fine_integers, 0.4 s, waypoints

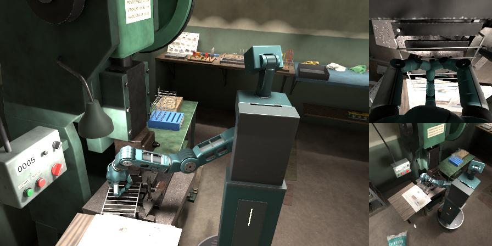R -131 585 890, -1 0 -100, -40 -92 1, 1, tips 0 -8 137, 8 4 137, -9 5 137. Base. Camera -1004 191 1754, 87 11 -47, 13 -99 3
-13052,58456,88977,30690,-6450,-201,91,0,-753,13700,753,435,13744,-869,502,13703,0,0,0

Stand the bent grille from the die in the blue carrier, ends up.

-13126,58426,89147,30680,-6450,-204,0,0,-350,13433,148,132,13271,-224,134,13285,-3,0,-3
